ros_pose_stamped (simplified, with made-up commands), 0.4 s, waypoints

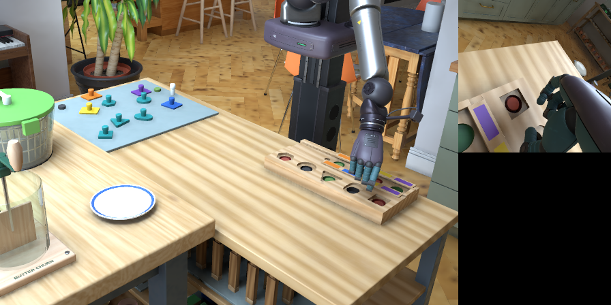R 475 583 63, 0 0 -100, 86 51 0, 23, tips 17 20 106, 16 74 108, 7 43 74, -10 40 66, -21 40 59. Base. Camera 1576 1157 751, -64 -62 -46, -71 70 4
pose: {position: {x: 0.4747, y: 0.5835, z: 0.0626}, orientation: {x: 0.495, y: 0.869, z: 0.001, w: 0.000}}
gripper: {position: 0.0232}
thumb: {thumb_x: 0.0165, thumb_y: 0.0204, thumb_z: 0.1064}
index: {index_x: 0.0163, index_y: 0.0739, index_z: 0.1080}
middle: {middle_x: 0.0066, middle_y: 0.0431, middle_z: 0.0739}
ring: {ring_x: -0.0099, ring_y: 0.0402, ring_z: 0.0655}
little: {little_x: -0.0213, little_y: 0.0399, little_z: 0.0588}
base: {forward: 0.0000, left: 0.0000, turn_left: 0.000}

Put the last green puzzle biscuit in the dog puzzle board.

pose: {position: {x: 0.4642, y: 0.4171, z: 0.0680}, orientation: {x: 0.662, y: 0.749, z: 0.001, w: 0.002}}
gripper: {position: 0.0235}
thumb: {thumb_x: 0.0162, thumb_y: 0.0196, thumb_z: 0.1069}
index: {index_x: 0.0163, index_y: 0.0748, index_z: 0.1078}
middle: {middle_x: 0.0066, middle_y: 0.0434, middle_z: 0.0735}
ring: {ring_x: -0.0100, ring_y: 0.0401, ring_z: 0.0652}
little: {little_x: -0.0213, little_y: 0.0389, little_z: 0.0595}
base: {forward: -0.0001, left: -0.0001, turn_left: 0.000}
